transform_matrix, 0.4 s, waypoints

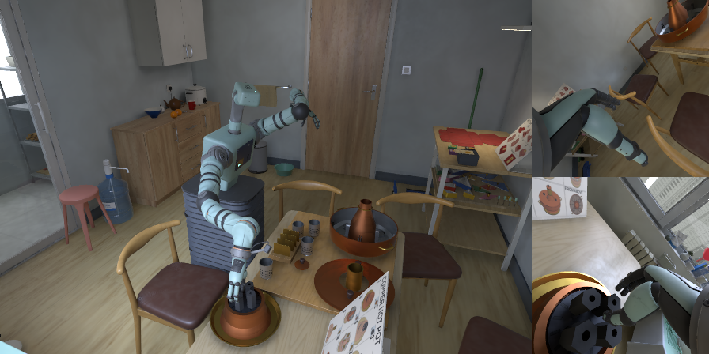R 476 -756 886, -1 1 -100, 5 -100 -1, 38, tips 13 14 105, 18 64 105, 3 65 105. L 350 445 1103, 0 1 -100, -100 9 0, 81, tips 13 10 103, 18 -89 104, 3 -90 105. Base. Camera 876 -1447 1658, -36 83 -42, 92 39 -1
right matrix: 0.999 0.045 -0.008 0.476 0.045 -0.999 0.008 -0.756 -0.008 -0.008 -1.000 0.886; gripper: 0.038; thumb: 0.013 0.014 0.105; index: 0.018 0.064 0.105; middle: 0.003 0.065 0.105
left matrix: -0.087 -0.996 -0.002 0.350 -0.996 0.087 0.005 0.445 -0.005 0.003 -1.000 1.103; gripper: 0.081; thumb: 0.013 0.010 0.103; index: 0.018 -0.089 0.104; middle: 0.003 -0.090 0.105
base: 0.000 0.000 0.000

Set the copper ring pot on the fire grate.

right matrix: 0.999 0.045 -0.001 0.476 0.045 -0.999 0.003 -0.756 -0.001 -0.003 -1.000 0.901
left matrix: -0.088 -0.996 -0.004 0.350 -0.996 0.088 -0.002 0.445 0.002 0.004 -1.000 1.103
